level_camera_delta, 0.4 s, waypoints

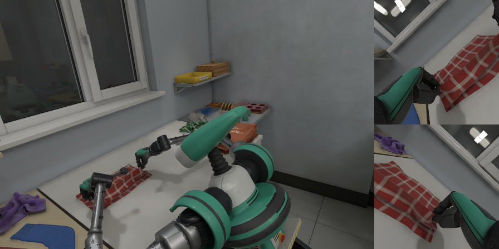R -297 598 1042, -27 95 15, -83 -30 47, 0, tips 13 44 124, 21 50 126, 5 52 126, -13 47 122, -28 49 110. L -449 596 819, -22 95 21, 66 30 -69, 0, tips 15 -52 120, 21 -57 126, 4 -51 124, -13 -49 122, -27 -51 110. Base. Camera 1442, -3 35 94, 100 9 0

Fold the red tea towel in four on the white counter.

R500498501500501499500t506530485i499483492m500490495r500501500l500500500 L499499501500500500500t504484491i498519492m501504498r500500500l500500500 B500500500
